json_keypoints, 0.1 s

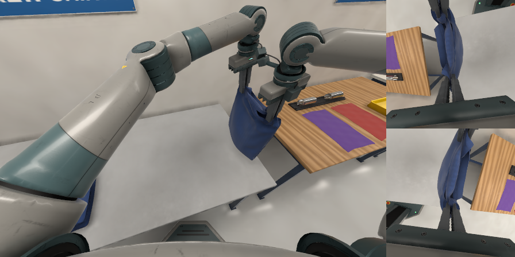R 498 -305 1195, 9 -23 -97, 34 -91 24, 5. L 673 -239 1211, 9 -22 -97, -34 91 -24, 7. Base. Head 0 48. Camera 136 -4 1539, 67 0 -75, 0 -100 0
{"right": {"points": [487.2, -277.5, 1311.4, 493.5, -293.2, 1191.9, 502.3, -316.3, 1198.1]}, "left": {"points": [662.8, -212.4, 1327.8, 668.6, -227.0, 1208.0, 677.7, -251.7, 1214.6]}, "base": [0.0, 0.0, 0.000], "head": [-0.001, 0.838]}

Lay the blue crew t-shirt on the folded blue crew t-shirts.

{"right": {"points": [487.5, -278.1, 1311.2, 494.0, -294.2, 1191.8, 502.6, -316.8, 1197.9]}, "left": {"points": [663.3, -213.0, 1327.6, 669.4, -228.4, 1208.0, 678.1, -251.9, 1214.3]}, "base": [-3.0, 6.5, 0.000], "head": [-0.001, 0.835]}
